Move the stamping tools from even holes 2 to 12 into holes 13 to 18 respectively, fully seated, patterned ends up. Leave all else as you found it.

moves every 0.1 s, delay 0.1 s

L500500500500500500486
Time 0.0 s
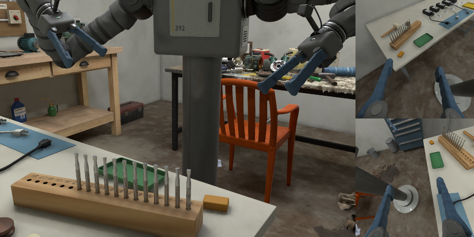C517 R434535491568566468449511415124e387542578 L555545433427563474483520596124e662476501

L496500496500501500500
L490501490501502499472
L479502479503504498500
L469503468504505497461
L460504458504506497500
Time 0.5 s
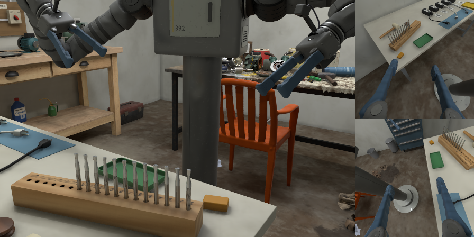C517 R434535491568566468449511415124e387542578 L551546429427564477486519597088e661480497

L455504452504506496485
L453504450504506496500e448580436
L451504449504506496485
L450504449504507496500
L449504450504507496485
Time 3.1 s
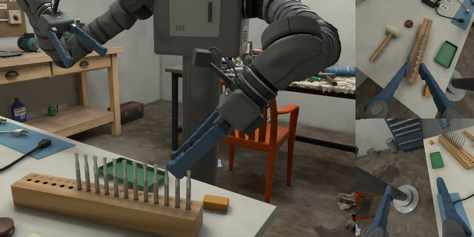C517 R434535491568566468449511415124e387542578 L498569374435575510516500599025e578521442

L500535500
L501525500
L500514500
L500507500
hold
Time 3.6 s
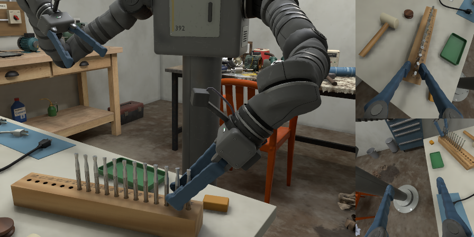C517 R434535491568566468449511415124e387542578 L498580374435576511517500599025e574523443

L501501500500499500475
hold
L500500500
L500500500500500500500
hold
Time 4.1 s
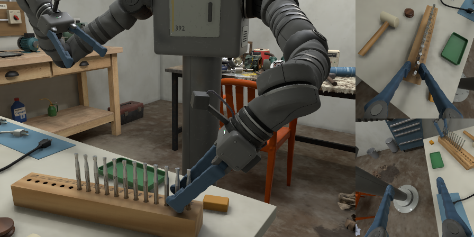C517 R434535491568566468449511415124e387542578 L498581374435576510516500599007e575524443

hold
hold
hold
L500490499
L500478499
L500459499
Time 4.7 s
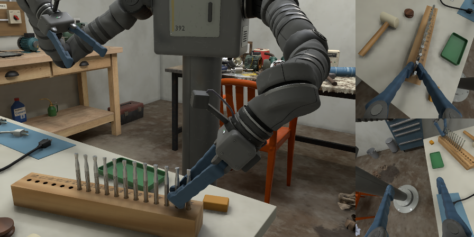C517 R434535491568566468449511415124e387542578 L498579374436576511516500599007e575523443

L500444500
L500433500
L499429501
L492434503
L482443507
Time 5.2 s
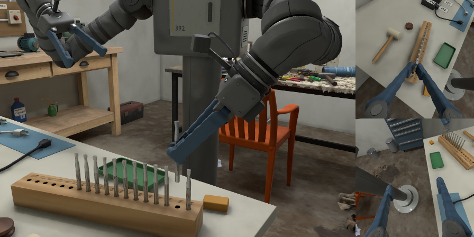C517 R434535491568566468449511415124e387542578 L498554374435576510516500599007e580514440

L464460513
L449475518500499500500
L437488521
L432495523
L429499524500499501500
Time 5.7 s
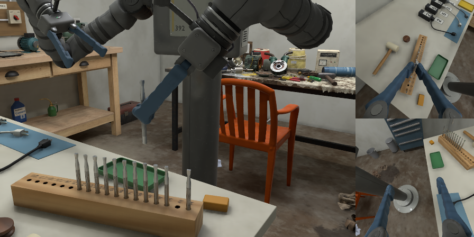C517 R434535491568566468449511415124e387542578 L481544379436576510515500599007e573510439

L429500524500498501500
L429501524
L433502523
L445506519
L460509514499499500500
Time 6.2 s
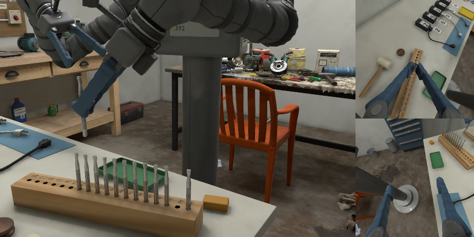C517 R434535491568566468449511415124e387542578 L454544388435576510514499599007e555508441

L477509508
hold
hold
hold
hold
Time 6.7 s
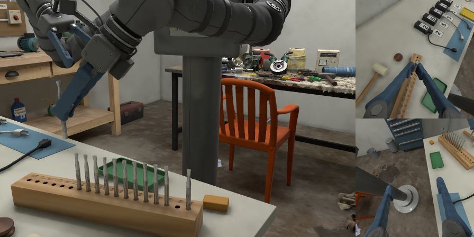C517 R434535491568566468449511415124e387542578 L446547391435576508513500599007e547509443

L500506500
L500515500
L500529500
L500540500
L500548500
L500549500
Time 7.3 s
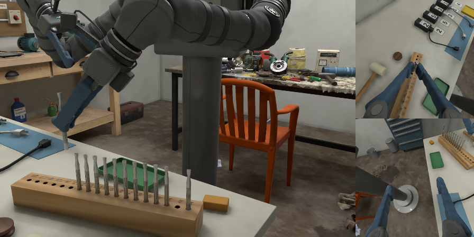C517 R434535491568566468449511415124e387542578 L446554391435576509513500599007e547512444

L500543500
L500533500
L500520500
hold
hold
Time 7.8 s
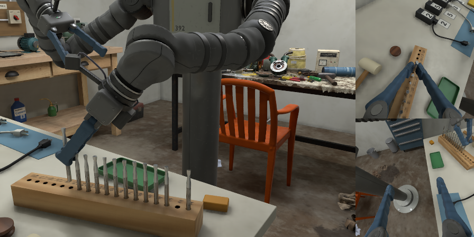C517 R434535491568566468449511415124e387542578 L446570391435576509513500599007e545519447

hold
hold
L501501499
L501502499
L501504499
L500505499
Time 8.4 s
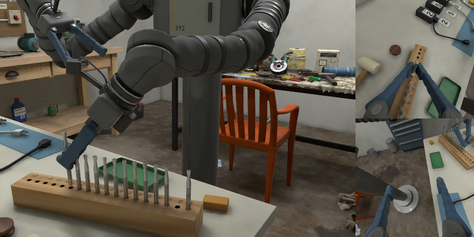C517 R434535491568566468449511415124e387542578 L446571391435576508513500599007e545519447

L500506499
L500506500
L500507500
L500507500
L500508500
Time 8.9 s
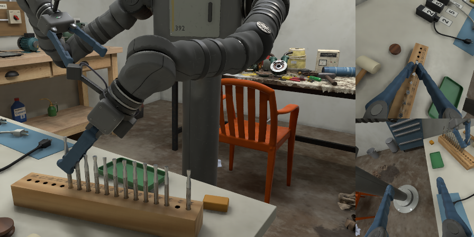C517 R434535491568566468449511415124e387542578 L446573391435576508513500599007e544520447

L500508500
L500508500
L500507500
L500507500
L500507500
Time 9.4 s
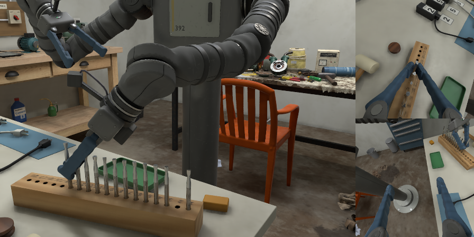C517 R434535491568566468449511415124e387542578 L446576391435576508513500599007e543521448

L500507500
L500507500
L500507500
L500508500
L500508500
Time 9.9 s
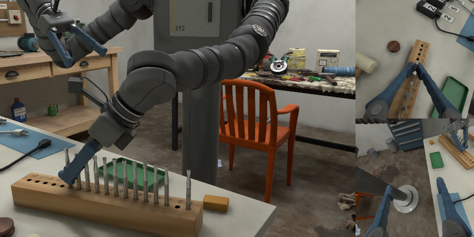C517 R434535491568566468449511415124e387542578 L446579391435576508513500599007e542521449

L500507500
L500506500
hold
hold
hold
L501500499500500500518
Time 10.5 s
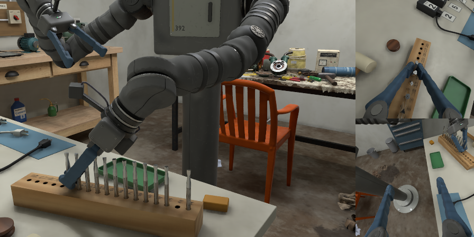C517 R434535491568566468449511415124e387542578 L446581391435575508513500599007e541522449

L501499499
L501497499
L500495500
L499487500
L500477500e509492493
L501460500500501501500e515486489
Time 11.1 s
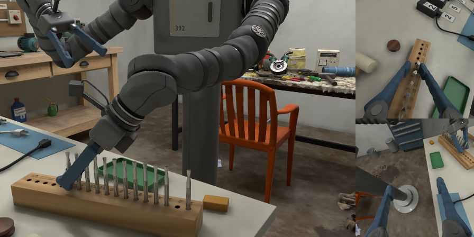C517 R434535491568566468449511415124e387542578 L446579391435575508513500599025e542521448

L504447499
L513444496501501502500
L526450491
L544466485
L557480481501501502500
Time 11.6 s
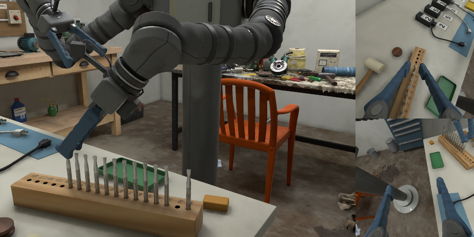C517 R434535491568566468449511415124e387542578 L451560389434575509514500599025e553515443

L567491478
L570497477501502502500
L570500477
L566505479
L552511483501501501500
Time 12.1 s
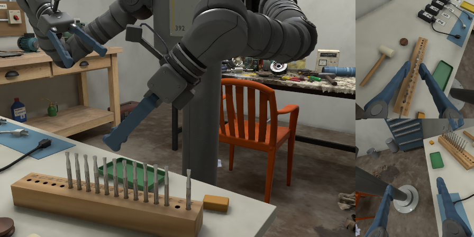C517 R434535491568566468449511415124e387542578 L477556381432573510515500599025e572517441

L536515489
L520513494
hold
hold
hold
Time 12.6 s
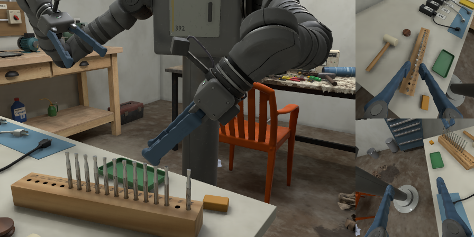C517 R434535491568566468449511415124e387542578 L488561377432572511516500599025e576519441

hold
L500507500
L499514500500500501500
L499527501
L499537500
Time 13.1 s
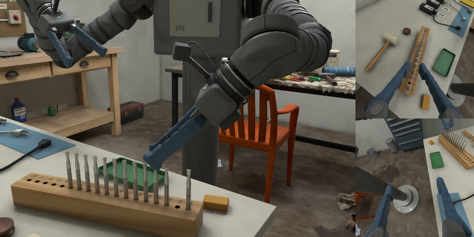C517 R434535491568566468449511415124e387542578 L489563377432572511516500599025e576520441

L500541500
L499538500
L500530500499500500500
L500522500
L500513500
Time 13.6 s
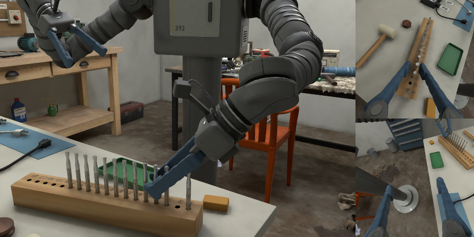C517 R434535491568566468449511415124e387542578 L488577377431572511516500599025e572525443

hold
hold
L500501500500500500475
hold
hold
hold
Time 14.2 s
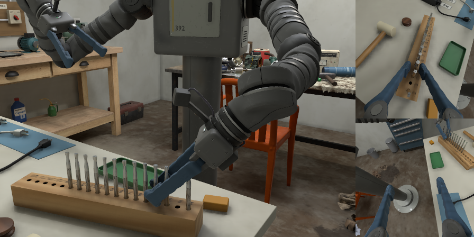C517 R434535491568566468449511415124e387542578 L488580377431572511516500599025e571526444

hold
hold
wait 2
L500491500
L500480500
L500462500
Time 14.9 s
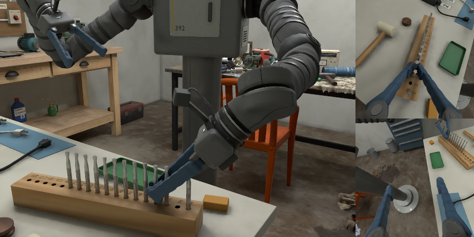C517 R434535491568566468449511415124e387542578 L488579377431572511516500599007e572526444

L500448500
L500436500
L500432500
L495435502
L487442505e498470492
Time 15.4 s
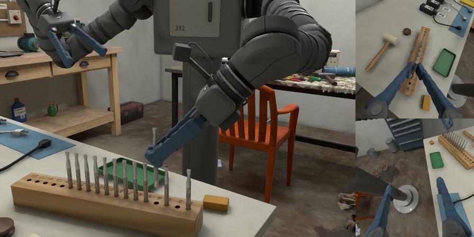C517 R434535491568566468449511415124e387542578 L488560377431572510516501599007e576519441

L472456510501500500500
L457470515500499500500
L444485519
L436493521500498500500
L433498522
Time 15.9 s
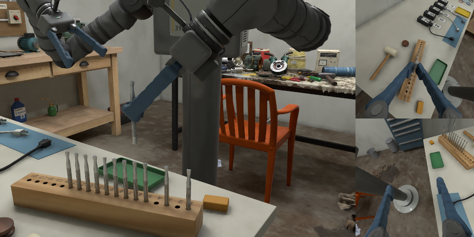C517 R434535491568566468449511415124e387542578 L477543381431572511515500599007e571511439

L432499523500498500500
L433501523499498500500
L437502522
L449507517499498501500
L463510512
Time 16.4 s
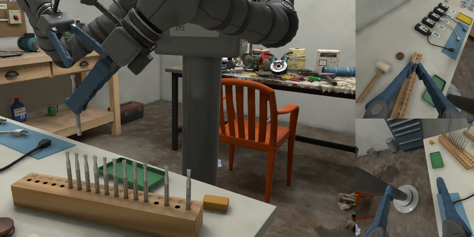C517 R434535491568566468449511415124e387542578 L451543389431572509513500599007e554509441

L479509507
hold
hold
hold
hold
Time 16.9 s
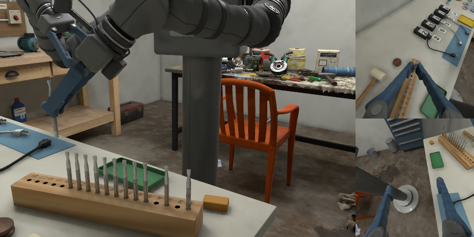C517 R434535491568566468449511415124e387542578 L441545392431572508512500599007e547510444

L500507500
L501515500
L500529500
L500540500
L500548500
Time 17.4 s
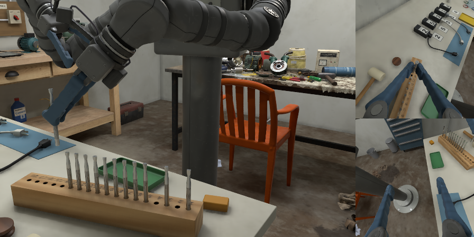C517 R434535491568566468449511415124e387542578 L441551392431572508512500599007e547512444

L501550500
L500543500
L500533500
L500520500
hold
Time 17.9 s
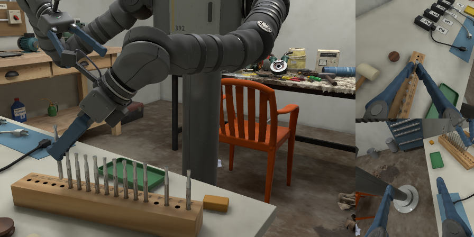C517 R434535491568566468449511415124e387542578 L441568393431572508512500599007e544519447

hold
L500501500
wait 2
L500501500
L499502500
L499504500
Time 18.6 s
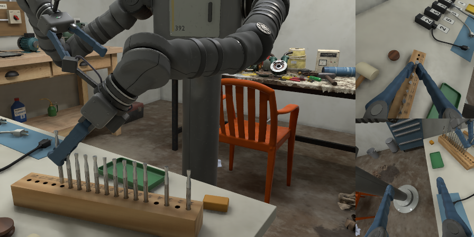C517 R434535491568566468449511415124e387542578 L441569392431572508512500599007e544520448

L499505500
L500506500
L500507500
L500507500
L500507500
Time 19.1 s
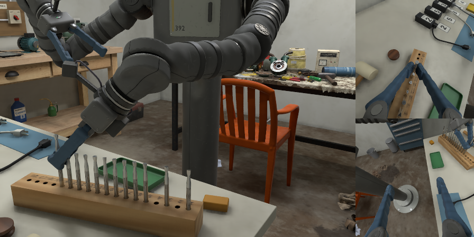C517 R434535491568566468449511415124e387542578 L441572392431572508512500599007e543521448

L500507500
L500507500
L500507500
L500507500
L500507500
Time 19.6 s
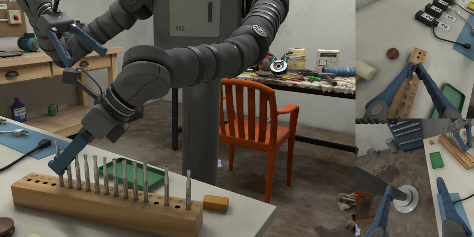C517 R434535491568566468449511415124e387542578 L441574392431572508512500599007e542521449

L500507500
L500507500
L500507500
L500507500
L500507500500500499500
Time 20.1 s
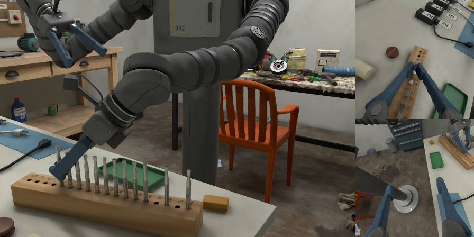C517 R434535491568566468449511415124e387542578 L441577392431572508512500599007e541522449

L500508500
L500508500
L500506500
hold
hold
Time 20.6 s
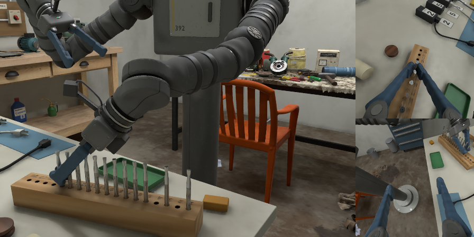C517 R434535491568566468449511415124e387542578 L441580393431572508512500599007e539522450

hold
L501501500500500500518
L501499500
L501498500
L500496499
L500489500
L500479500500501501500
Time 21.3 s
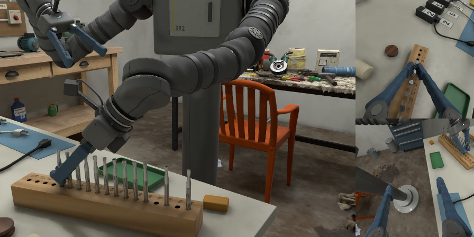C517 R434535491568566468449511415124e387542578 L441579392431572508512500599007e540522450

L501464499
L503451499e516484488
L511448496501501501500e522483486
L522453493501501502500
L538466487
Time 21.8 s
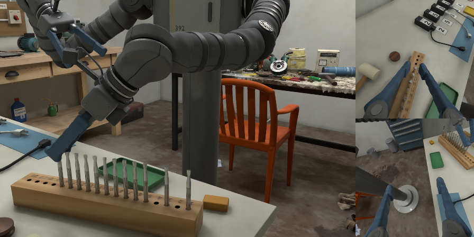C517 R434535491568566468449511415124e387542578 L442564392430571509513500599025e545519447

L551479483501502502500
L561489480
L565496479
L564501479501502501500
L559505480501502502500
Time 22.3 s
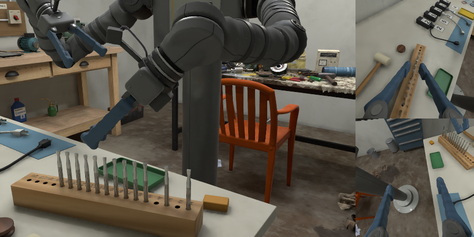C517 R434535491568566468449511415124e387542578 L463556385429570510514500599025e562518442

L546511484
L532515490
L517512495500501501500
hold
hold
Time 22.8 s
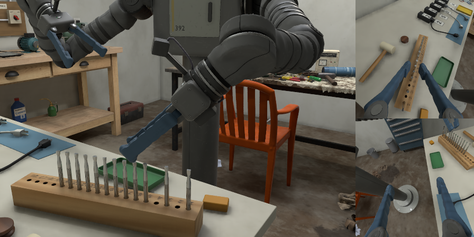C517 R434535491568566468449511415124e387542578 L479560380428568512516500599025e572521442

L500501500
hold
hold
L499510501
L499521501
L499536501
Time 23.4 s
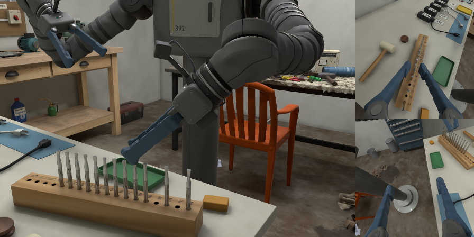C517 R434535491568566468449511415124e387542578 L479562380428568512516500599025e572521442

L500544501
L500542500
L500533501
L500519500
hold
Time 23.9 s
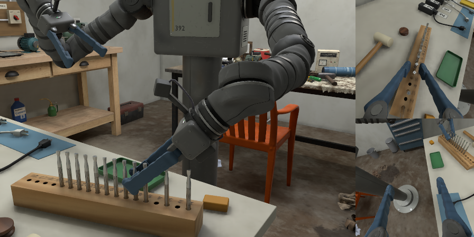C517 R434535491568566468449511415124e387542578 L479577380428568512516500599025e568527444

hold
L500500500500500500475
L499500500
hold
hold
